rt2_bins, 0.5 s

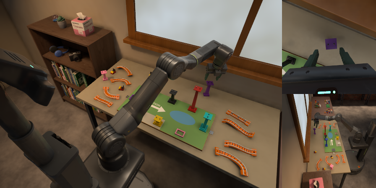R 778 -279 975, 21 11 -97, 45 -89 -1, 62. Base. Camera -216 -359 1706, 61 39 -70, 52 -86 -2

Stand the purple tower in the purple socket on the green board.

0 137 127 113 129 125 134 111 128 128 128
